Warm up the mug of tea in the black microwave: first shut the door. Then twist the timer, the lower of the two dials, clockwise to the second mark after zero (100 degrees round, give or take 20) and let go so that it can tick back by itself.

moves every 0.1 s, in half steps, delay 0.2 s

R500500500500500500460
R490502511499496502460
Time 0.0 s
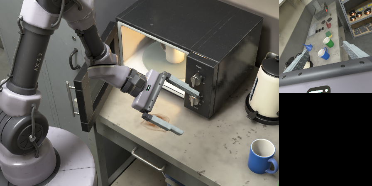C544 R529732466585548480459537416110e451625459

R476504526499490506460
R458506544496484512500
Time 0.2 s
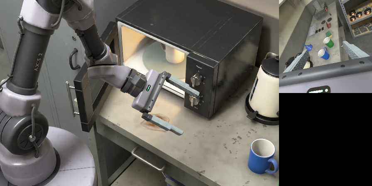C544 R529732466585549480460537416110e451625459

R443510559494478517500
R433512569494474521460
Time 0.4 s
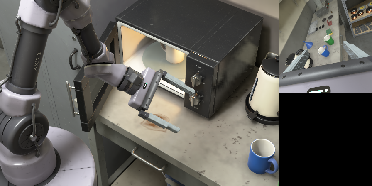C544 R526733470585551484463535414104e449624459

R429514574495474522460
R426514575495474522460
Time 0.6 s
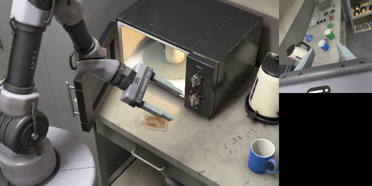C544 R519734477582556490468530410061e445623459

R423514575496474525468
R423512575498476526500
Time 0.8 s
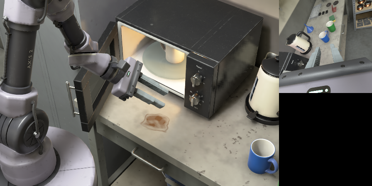C544 R511735485579562496475526407022e440621459

R423512575500478527500
R422514575501478530500
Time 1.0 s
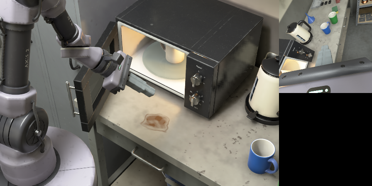C544 R502737493573568502482522404000e436620458

R420514574501478530500
R420514574505478530500
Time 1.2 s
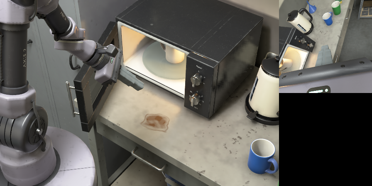C544 R493738501566575507487520403000e433620457

R420514574507478530500
R419512571507480530500
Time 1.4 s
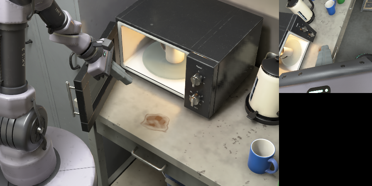C544 R484740509557581512493520402000e431619457

R419512571509480531500
R417514570511480530500
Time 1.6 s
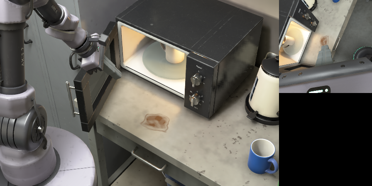C544 R475741517548586518498521402000e430619457

R415514569512478529500
R415514569513478527500
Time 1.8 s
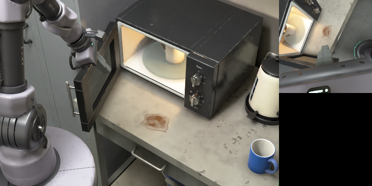C544 R466742525537590523503524403000e430620459

R414514568516480526500
R415514565516482522500
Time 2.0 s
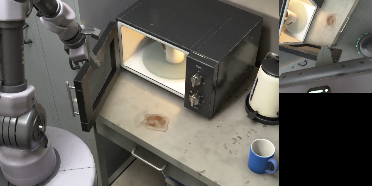C544 R457744532526592529508528404000e429620461

R421512558516482517500
R433512549513484514500
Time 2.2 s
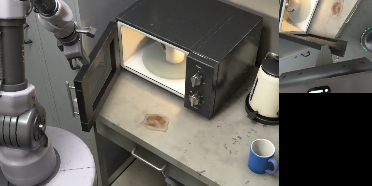C544 R448745540516592536511534407000e428621464

R448510536511490510500
R465506520506494505500
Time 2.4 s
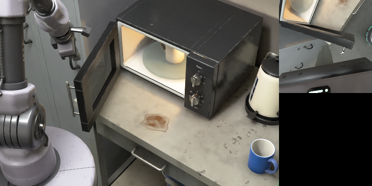C544 R440746546509591541515540409000e428623467

hold
R492500503
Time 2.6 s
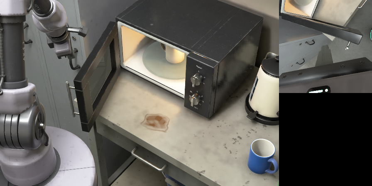C544 R436747549506590544517542411000e427624469

hold
hold
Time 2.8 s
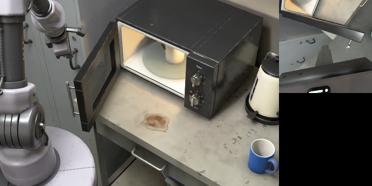C544 R435747549505589544518543411000e426624470

hold
R504522500497500501500
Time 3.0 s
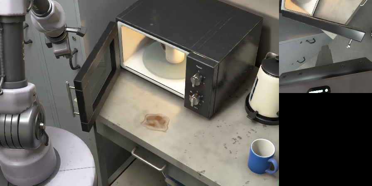C544 R434747550505589545517543411000e426624470

R510544498494500499500
R518554500494502499500
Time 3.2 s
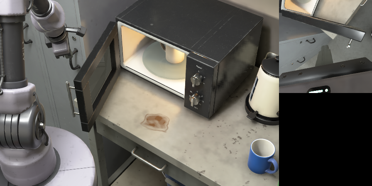C544 R434748550505589544517543411000e426624470

R524552497493504501500
R534534490496506500500
